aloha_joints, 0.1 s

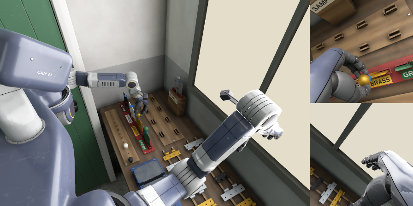R joints -10 68 15 87 -15 -115 -11, 581 -198 1258, 0 0 -100, 100 0 0, 96, tips 15 -12 123, 21 106 124, 4 106 125, -13 107 122, -28 104 102. L joints 69 78 -99 89 71 -70 29, 459 353 989, -41 -4 -91, -91 -10 41, 19, tips 16 -29 124, 25 -62 126, 6 -64 125, -10 -41 57, -22 -41 52. Torso joints 709. Base. Camera 111 -338 1749, 42 63 -66, 83 -55 0
[1.207, 1.356, -1.723, 1.546, 1.247, -1.218, 0.504, 0.19, 0.016, -0.029, 0.124, 0.025, -0.062, 0.126, 0.006, -0.064, 0.125, -0.010, -0.041, 0.057, -0.022, -0.041, 0.052, -0.174, 1.179, 0.254, 1.516, -0.257, -2.005, -0.195, 1.00, 0.015, -0.012, 0.123, 0.021, 0.106, 0.124, 0.004, 0.106, 0.125, -0.013, 0.107, 0.122, -0.028, 0.104, 0.102, 0.709, 0.000, 0.000, 0.000]

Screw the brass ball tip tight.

[1.189, 1.359, -1.715, 1.498, 1.379, -1.191, -0.056, 0.04, 0.015, -0.044, 0.120, 0.023, -0.056, 0.123, 0.006, -0.057, 0.123, -0.010, -0.043, 0.056, -0.022, -0.042, 0.051, -0.174, 1.180, 0.254, 1.515, -0.258, -2.004, -0.195, 1.00, 0.015, -0.012, 0.123, 0.021, 0.106, 0.124, 0.004, 0.106, 0.125, -0.013, 0.107, 0.122, -0.028, 0.104, 0.102, 0.709, 0.000, 0.000, 0.000]
